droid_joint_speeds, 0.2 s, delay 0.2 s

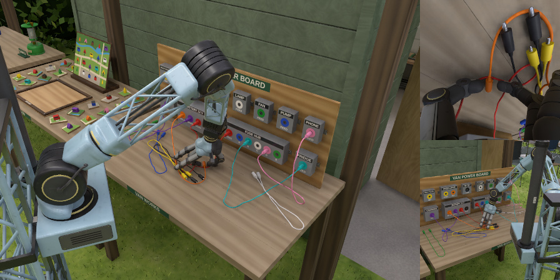R joints 6 55 41 110 -38 27 -112, 595 343 9, -8 27 -96, -97 21 14, 25, tips 0 -24 156, 30 125 157, 0 24 160, -30 124 157. Torso joints 534. Base. Camera 178 -888 985, 29 79 -54, 94 -34 1

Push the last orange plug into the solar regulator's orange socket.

[0.00, 0.00, 0.00, 0.00, 0.00, 0.00, 0.00, 0.88, 0.000, -0.009, -0.002, 0.000, 0.000, 0.000, 0.000, -0.015, 0.000, 0.000, 0.000, 0.000, 0.000, 0.000, 0.000, 0.00]
